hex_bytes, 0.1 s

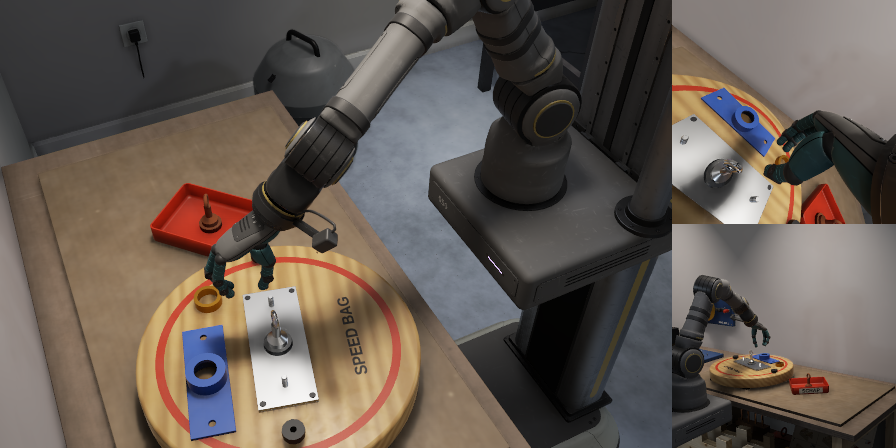R -132 727 626, 0 100 0, -98 0 -19, 30, tips 12 18 105, 17 61 105, 4 60 105. Base. Camera 1752, -2 70 71, 100 2 0

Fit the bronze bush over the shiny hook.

750896834800800800A11800800800800800800800800800800800800
